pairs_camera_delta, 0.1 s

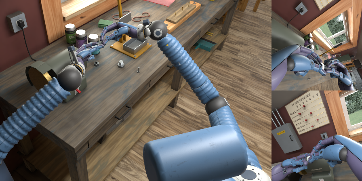R -133 -210 1126, -78 59 -21, -62 -68 39, 4, tips 17 35 144, 24 53 141, 5 55 142, -9 36 58. L -158 -186 1114, 71 -52 47, 65 23 -73, 20, tips 14 -27 145, 24 -63 142, 6 -61 142, -9 -32 65. Camera 964, 6 -72 -69

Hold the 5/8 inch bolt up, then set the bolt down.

R: position x=+0 y=+0 z=+0 grip=-4 thumb thumb_x=+0 thumb_y=+10 thumb_z=-1 index index_x=-1 index_y=-4 index_z=-2 middle middle_x=+0 middle_y=-7 middle_z=-3 ring ring_x=+0 ring_y=+0 ring_z=+0 | L: position x=+0 y=+0 z=+0 grip=-15 thumb thumb_x=+2 thumb_y=-28 thumb_z=-2 index index_x=-2 index_y=+16 index_z=-5 middle middle_x=+0 middle_y=+14 middle_z=-6 ring ring_x=+0 ring_y=-1 ring_z=-3
